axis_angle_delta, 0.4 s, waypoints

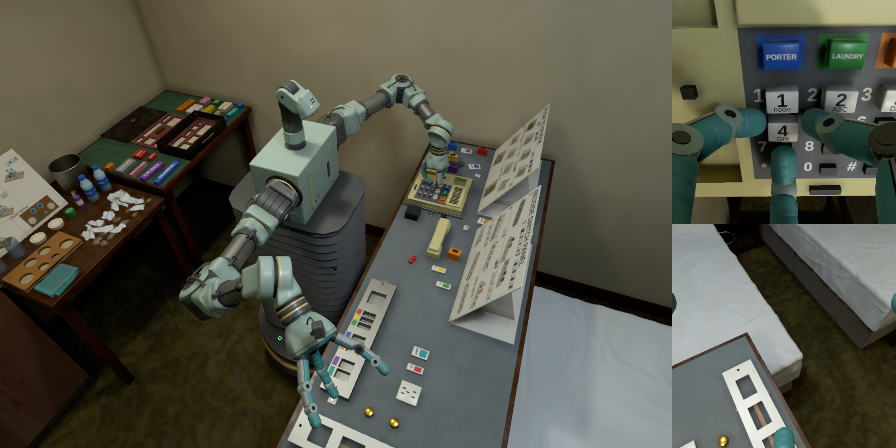R 485 -683 437, 76 -43 -49, -64 -63 -44, 142, tips 0 -82 147, 71 41 147, -71 41 147. L 400 376 48, 0 0 -100, 49 -87 0, 23, tips 0 22 147, 19 -11 147, -12 -7 143. Base. Camera 640 -960 1182, -32 62 -71, 91 41 -6

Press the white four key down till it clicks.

right position: 0.0 0.0 0.0; thumb: 0.0 0.0 0.0; middle: 0.0 0.0 0.0
left position: 0.0 0.0 1.4; rotation: -0.28 -0.96 0.04 0.1; gripper: 2.7; thumb: 0.0 0.0 0.0; index: 0.0 0.0 0.0; middle: -0.6 -0.4 0.2
base: 0.0 0.0 0.0
